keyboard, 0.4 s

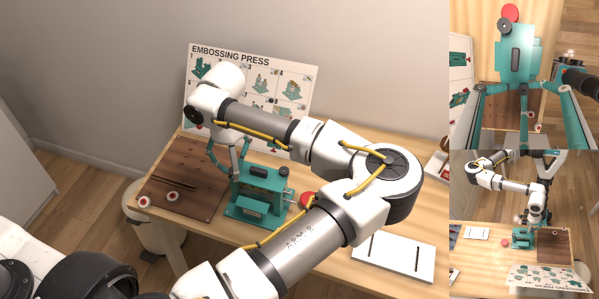R -50 787 611, 0 100 0, -74 0 -67, 21, tips 0 -18 199, 14 8 198, -15 8 198. Base. Camera 936, -7 75 66, 100 9 0

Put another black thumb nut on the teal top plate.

> w1 e50 x15
